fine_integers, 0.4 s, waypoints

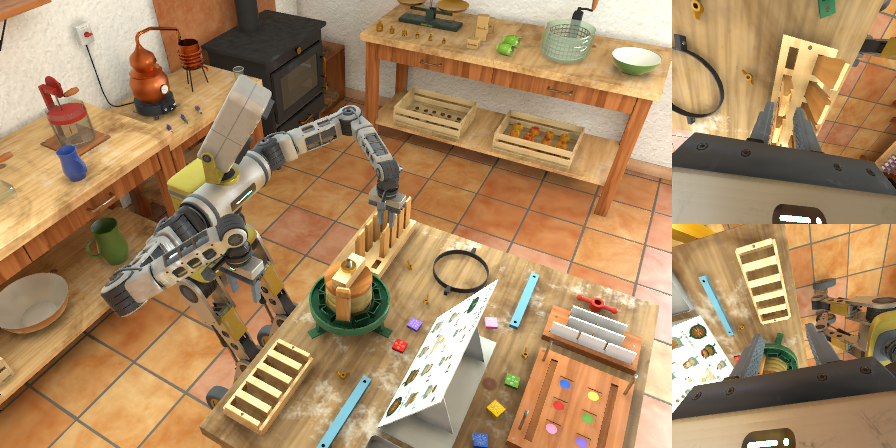R 340 -292 352, 0 0 -100, -100 0 0, 58. L 455 282 184, 1 0 -100, -100 1 -1, 28. Base. Camera 1005 -924 1358, -39 63 -67, 86 50 -3
34042,-29210,35156,-22195,22224,32,5830,45547,28210,18429,-22142,22274,-111,2796,0,0,0

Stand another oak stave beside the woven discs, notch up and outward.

34046,-29201,35161,-22195,22222,28,5830,45524,28227,14999,-22141,22287,-94,2797,-16,-6,-5
